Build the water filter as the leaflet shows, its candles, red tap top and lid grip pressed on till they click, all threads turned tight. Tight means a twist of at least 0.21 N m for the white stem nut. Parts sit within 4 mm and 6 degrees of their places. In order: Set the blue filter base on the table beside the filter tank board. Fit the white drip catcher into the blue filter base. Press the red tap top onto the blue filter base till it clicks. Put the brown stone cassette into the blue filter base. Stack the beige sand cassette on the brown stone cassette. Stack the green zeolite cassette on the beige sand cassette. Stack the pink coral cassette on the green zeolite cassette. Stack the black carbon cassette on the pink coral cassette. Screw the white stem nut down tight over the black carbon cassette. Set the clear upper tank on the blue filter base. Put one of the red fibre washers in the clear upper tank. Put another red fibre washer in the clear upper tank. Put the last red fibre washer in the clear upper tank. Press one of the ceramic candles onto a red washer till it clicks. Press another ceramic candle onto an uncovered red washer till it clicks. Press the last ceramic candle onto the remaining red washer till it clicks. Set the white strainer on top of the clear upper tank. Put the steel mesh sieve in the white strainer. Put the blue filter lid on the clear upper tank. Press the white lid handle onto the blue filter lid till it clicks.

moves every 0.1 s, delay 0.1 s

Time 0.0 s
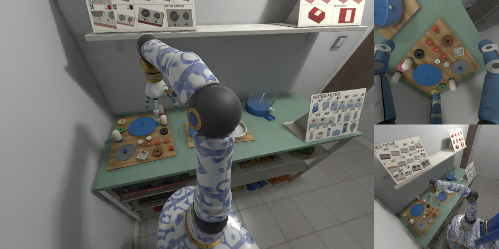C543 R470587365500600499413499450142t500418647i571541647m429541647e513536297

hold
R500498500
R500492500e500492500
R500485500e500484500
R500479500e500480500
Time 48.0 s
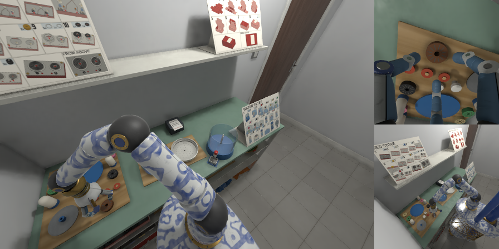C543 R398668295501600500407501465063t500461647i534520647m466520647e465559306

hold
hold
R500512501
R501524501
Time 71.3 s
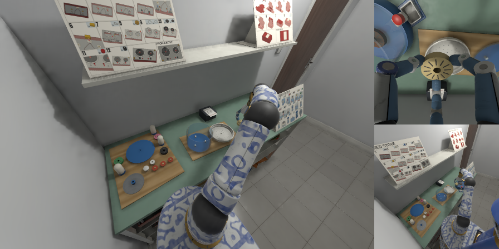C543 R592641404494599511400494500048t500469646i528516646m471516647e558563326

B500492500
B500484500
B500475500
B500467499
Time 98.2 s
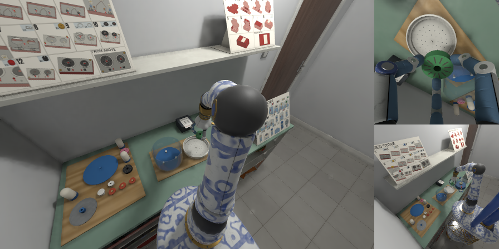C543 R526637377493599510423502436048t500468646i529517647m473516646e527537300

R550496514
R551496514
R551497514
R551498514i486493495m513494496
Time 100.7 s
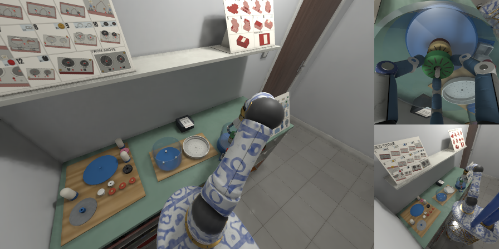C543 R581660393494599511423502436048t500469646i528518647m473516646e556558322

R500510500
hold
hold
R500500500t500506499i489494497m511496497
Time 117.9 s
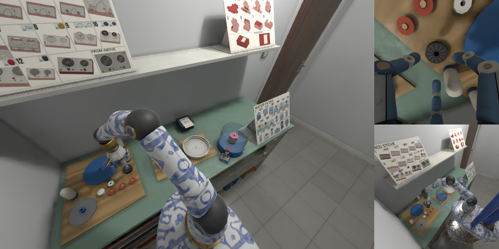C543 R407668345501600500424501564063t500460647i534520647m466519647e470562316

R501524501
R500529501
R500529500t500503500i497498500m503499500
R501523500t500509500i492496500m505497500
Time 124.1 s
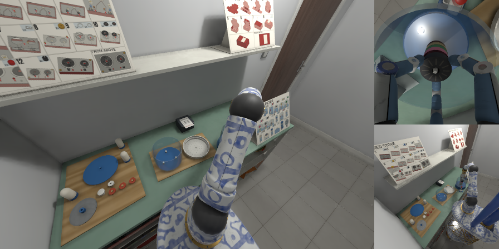C543 R580656392500600499424500565048t500469646i527516646m471517646e546557328

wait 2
R500500500t500507498i491496498m510494497
R500501500t500503499i497499499m504498499
Rt500499500i501500500m499500500
Rt500499500i501501500m499501500
Rt500498500i501501500m499501500
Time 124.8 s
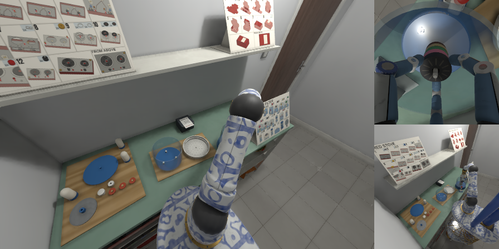C543 R580657392500600500424500565051t500467646i528516646m469518647e546557328

Rt500498500i502501500m498501500
Rt500494500i506503500m495503500
Ri505503500
Rm498501500
R500497500
R499485500
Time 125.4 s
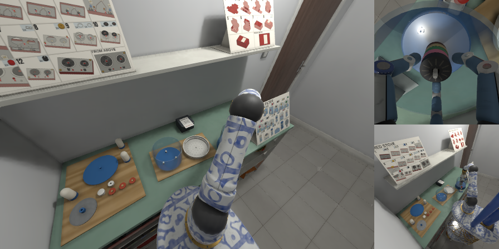C543 R580657392500600500424500565063t500461647i534519647m465520647e546557328

R496472498
R483465493500499500500
R469466489500499500500t500503500i498499500m502499500
R459477485500499500500i497498499m504498499
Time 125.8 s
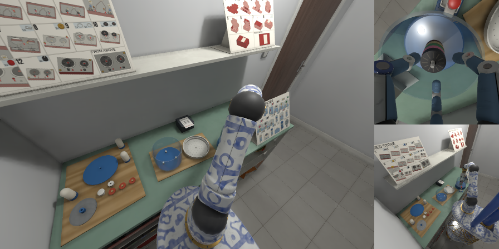C543 R575645390500600500423500564063t500461647i534520647m466520647e540550321

R453488482t500509498i489494497m511494497
R450496481499499501500t500504500i497498500m504498500
R449500481499498501500t500504500i497498500m504498500
R449502482t500509498i490494497m510494497
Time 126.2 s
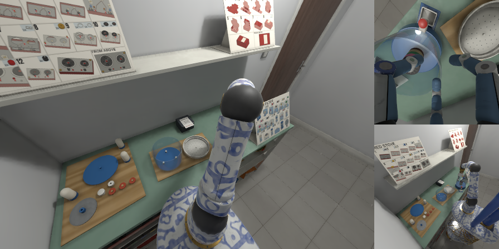C543 R555640383500600500422500563048t500468646i527516645m472516645e530541311

R449503482499498500500t500503501i497498501m502499501
R450504481t500503501i498499501m502499501
R450504481500499501500t500502500i498499500m502499500
R450504482t500500501i501500501m500500501
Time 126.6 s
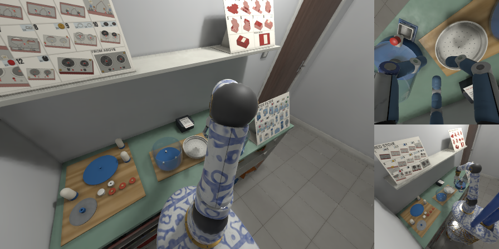C543 R535641375501600500421501561039t500472646i524514646m476514646e524538305

R449504482499498501500
R449504481i502501501
R450503481500499501500
R451503481500499501500t500500499
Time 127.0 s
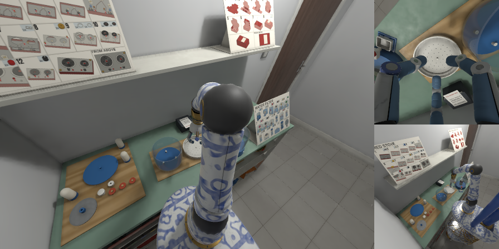C543 R510643366501600500420500560040t500472647i524514646m476514647e517536297

R450504482499498501500
R449504483
R450504482500499501500
R451504481500498501500
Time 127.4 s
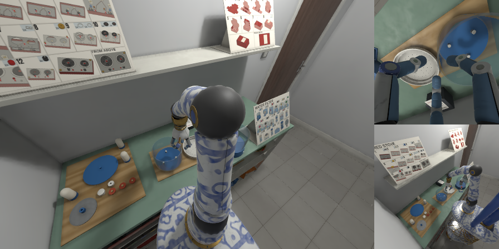C543 R487645358501600500419501558040t500472646i524514646m476514647e513535296

R450503481
R451503483500499501500
R450504482500498501500
R450505482
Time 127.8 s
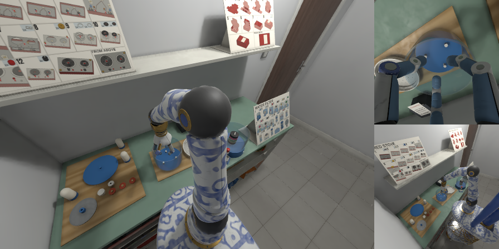C543 R465647350501600501417500556040t500472646i524514646m476514647e506537299

R450508482499499501500
R452511482499499501500
R452513482500498501500
R451515482
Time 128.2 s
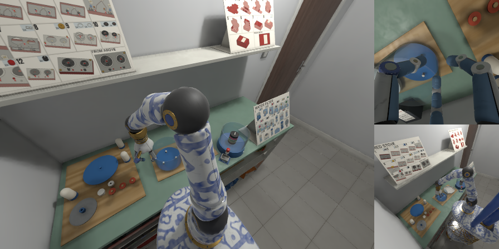C543 R446650343501600500416501555040t500472646i524514646m476514647e499540303

R453516483500499501500
R453516483500499501500
R452516483500498501500e469520510
R452516483e468522508
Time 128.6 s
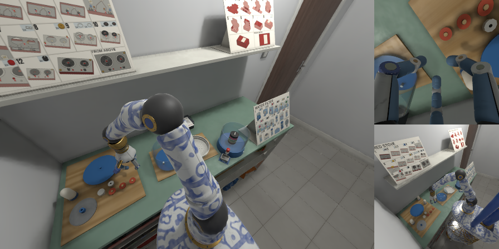C543 R422658333501600500415501553040t500472646i524514646m476514647e481549310

R453516484500499501500e467523504
R452516483e466525501
R455515484501499501500
R464513488
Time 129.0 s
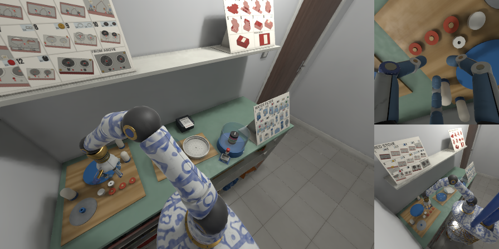C543 R400665326501600499414501552040t500472646i524514646m476514647e466561310

R475509492500499502500
R487504496500499502500
hold
hold
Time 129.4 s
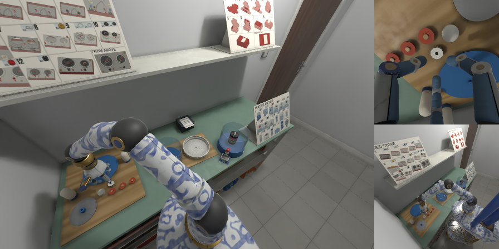C543 R391668322500600500414501551040t500472646i524514646m476514647e461565310

hold
R500500501500493500500
R500500500500486500500
R500500500500483500500
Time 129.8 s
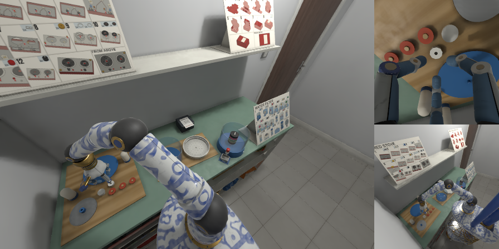C543 R391668322500600500410500544040t500472646i524514646m476514647e461565310

R500499500500483500500
R500499500500483500500
R500500501500482500500
R501500500500482500500
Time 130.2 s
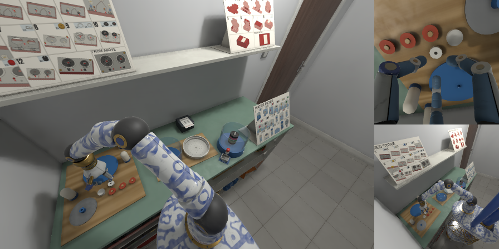C543 R391668322500600500402500522040t500472646i524514646m476514647e462566312

R501500500500483500500
R500500500500483500500
R500500500500483499500
R500500500500483499500
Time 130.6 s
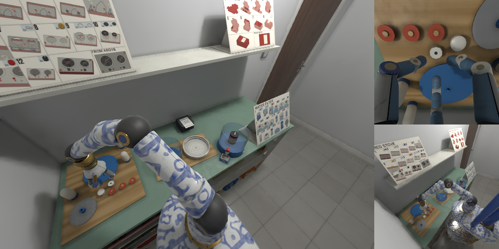C543 R391668323500600500400500491040t500472646i524514646m476514647e463567314

R500500500500483500500
R500499500500483501500
R501499500500483500500
R501500500500484500500
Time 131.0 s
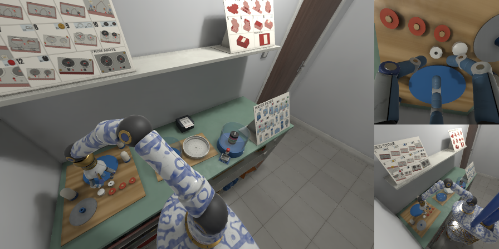C543 R391668322500600500405500469040t500472646i524514646m476514647e463567316

R500500500500486500500
R500500500500492500500
hold
hold
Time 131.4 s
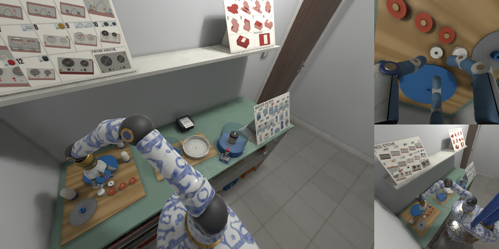C543 R391668322500600500413500450040t500472646i524514646m476514647e464568317

R501511500
R501523499
R500529499
R501529500
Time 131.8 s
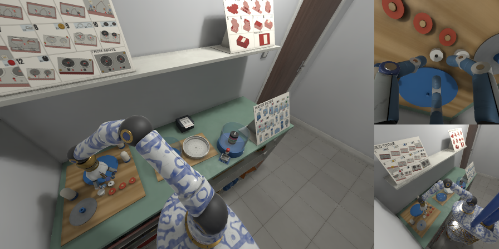C543 R391673322500600500413500451040t500472646i524514646m476514647e462570318

R501523500
R500515500
R500507500
hold
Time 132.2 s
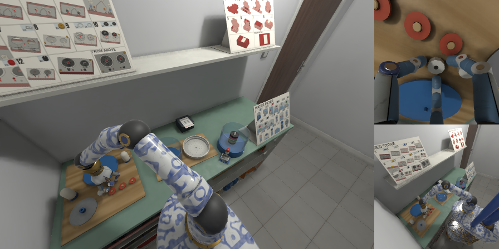C543 R392684322500600500413500451040t500472646i524514646m476514647e459575319

R501500500
Rt500502500i498499500m502499500
Rt500507500i493496500m507496500
Rt500511500i490495500m510494500
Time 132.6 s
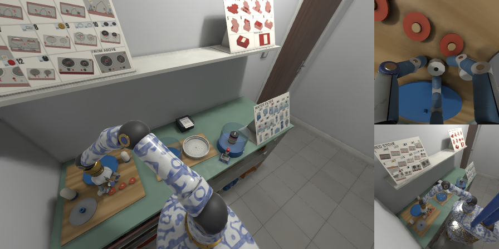C543 R392684322500600500413500451038t500473646i524513646m477513647e459575319

Rt500502500i499499499m502499499
Rt500504498i494497497m506496497
Rt500507496i489494494m511493494
Rt500510496i486493494m514492494
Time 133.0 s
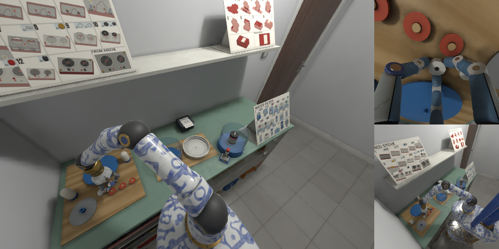C543 R392684322500600500413500451027t500478646i519511646m481511646e459575319

Ri488493495m513493494
hold
hold
R502486501
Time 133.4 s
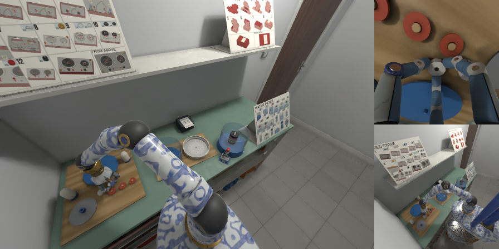C543 R392684322500600500413500451025t500479646i518510646m482510646e459575319

R507473503i488494495e514484502
R522471508500499500500
R537475513500498500500
R544478516500498499500
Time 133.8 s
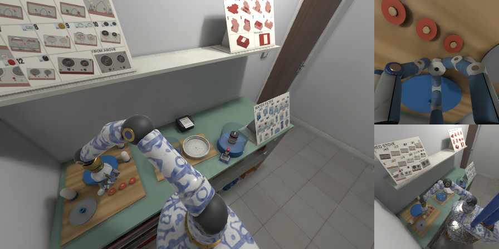C543 R399674325500600500413500450025t500479646i518510646m482510646e469565320

R547479518500498499500
R547480518500498499500
R547480517499498499500
R546480517499498499500
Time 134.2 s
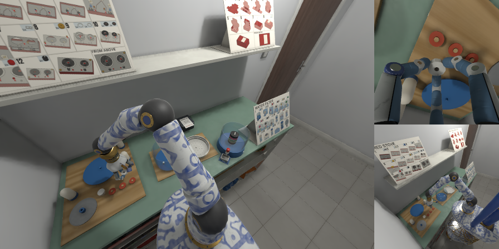C543 R416666331499600501415500448025t500479646i518510646m482510646e482555320

R546480517500498499500
R547480517500498499500
R546480518499498499500
R547483518499498499500
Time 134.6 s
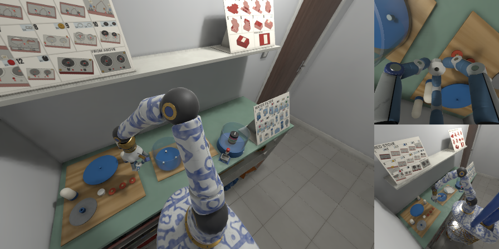C543 R437657339499600501416500445025t500479646i518510646m482510646e498545315

R548485518500498499500
R549488518500498499500
R550492519500498499500
R549494519500498499500i488495494
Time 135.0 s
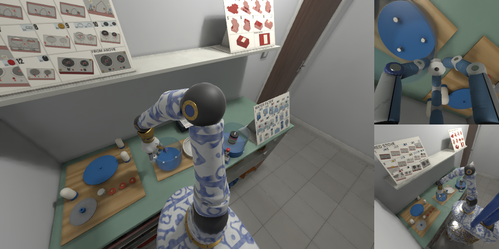C543 R461650348499600500418499442025t500479646i518510646m482510646e513538305

R549495518500498499500
R550496518500498499500
R550495519500498499500e515498495
R550495519500498499500
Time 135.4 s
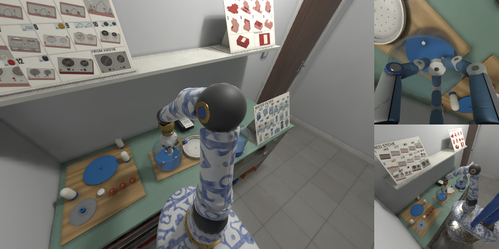C543 R480648355499600500420499440025t500479646i518510646m482510646e518537301

R550495519500498499500
R549495518500498499500
R550495518
R550495518500498499500
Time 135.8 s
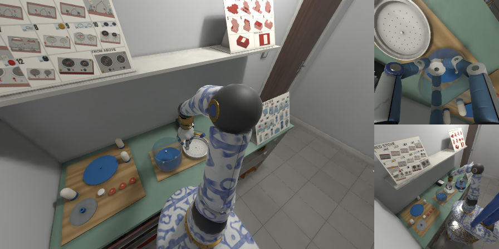C543 R502646364499600500422499437025t500479646i518510646m482510646e524537300

R550495519
R549496518500498499500
R549495518
R549495518500498499500
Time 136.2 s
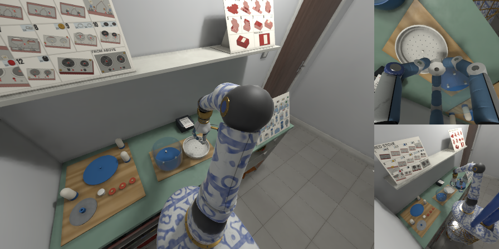C543 R527644373499600499424499435025t500479646i518510646m482510646e533539304

R549495519501498499500
R550495519501498499500
R549495518500498499500e525513511
R548496518500498499500
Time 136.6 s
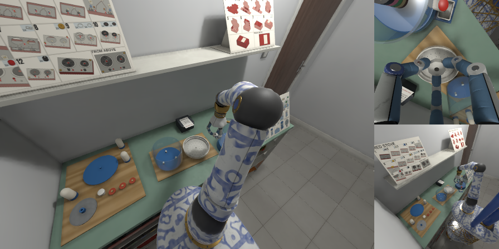C543 R549641381500600500426499432025t500479646i518510646m482510646e543544309

R549496519
R548495519501498499500
R547495517
R537497514500499500500
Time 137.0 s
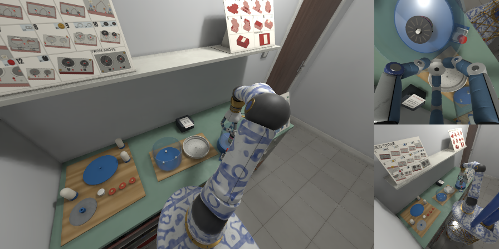C543 R569639388500600500428500430025t500479646i518510646m482510646e551549313

R526498510500499500500
R513499505
R504499501
hold
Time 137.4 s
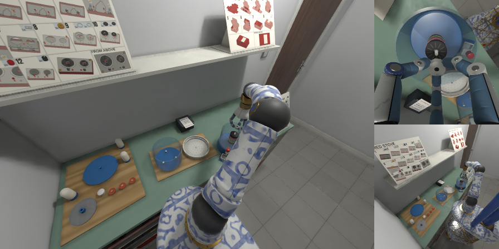C543 R581638393499600499429499430025t500479646i518510646m482510646e557555318

hold
R499512500
R499523500
R499522501
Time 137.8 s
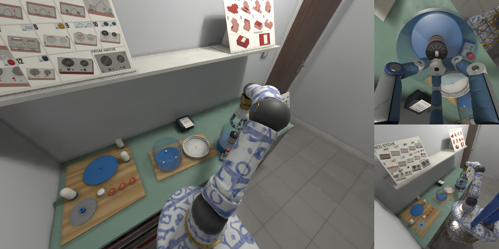C543 R581641393500600500429500430025t500479646i518510646m482510646e557555318

R499517500
R500512500
R500508500
hold
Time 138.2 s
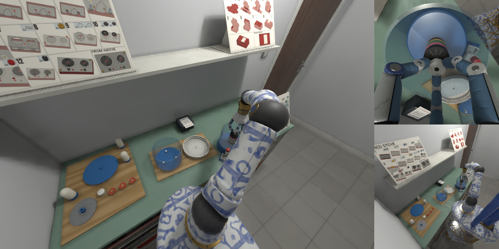C543 R581649393500600500429500430025t500479646i518510645m482510646e559558320

Rt500509496i489496496m513492493
hold
hold
R500500500
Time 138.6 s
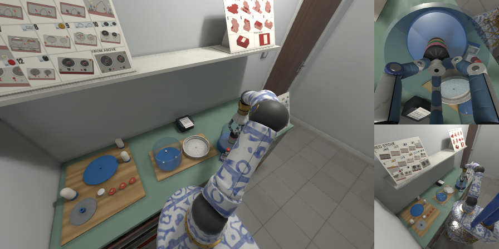C543 R581649393500600500429500430025t500480645i517510645m481510646e559558320

R500498500
R501499500
R501500500
R501503499
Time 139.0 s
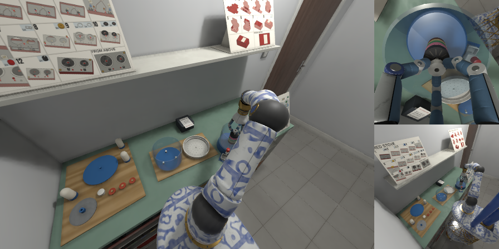C543 R581649393500600500429500430025t500480645i517510645m481510646e559557320

R501504500
R500503500
hold
hold
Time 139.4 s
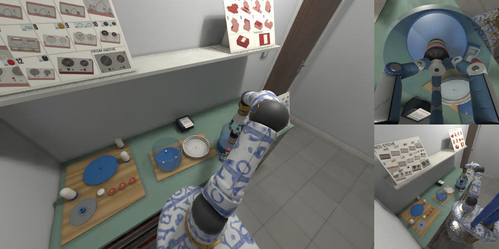C543 R581650393500600500429500430025t500480645i517510645m481510646e559558320

R500503500t500510496i487494494m516490492
R500507500500503500500t500512495i485492493m519489490
R500505500500523500500i484492492
R499501500501544500500t500513494
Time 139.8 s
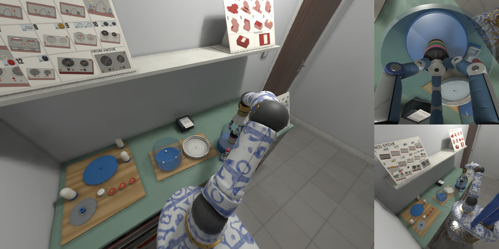C543 R581652392500600500424500435025t500480645i518509645m482510646e558558321

R500501500501552500500i483494492
R500501500500554500500
R500501501500555500500
R500501501500554500500
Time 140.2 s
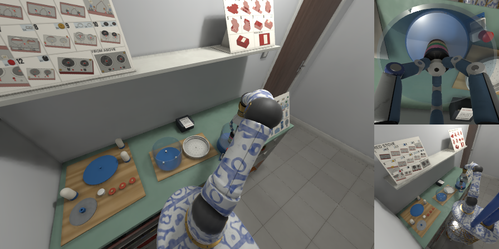C543 R581652392500600500400500498024t500480645i518509645m483511646e555557322

R500501500500554500500i482495492m517488490
R500501501500555500500
R500501501500555500500
R500500501500554500500
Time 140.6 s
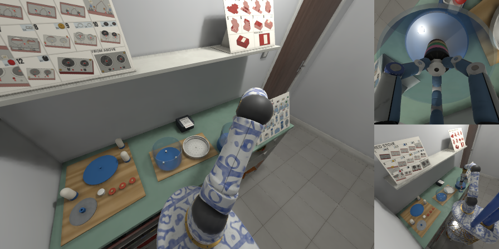C543 R581652393500600500439500580024t500480645i518509645m483510645e548556326

R500500501500554500500
R500501500500554500500
R500501500500554500500
R500500500500554500500i482496493m517488491
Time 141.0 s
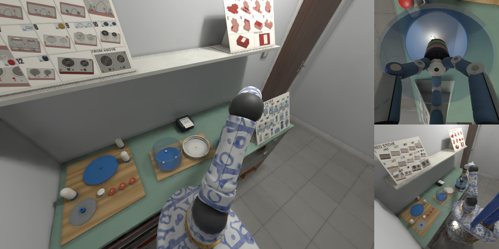C543 R581652393500600500519500598024t500480645i518509645m483510646e543556328

R501500500500554500500
R501500500501554500500
R501500500501554500500
R500500500500555500500e492502505
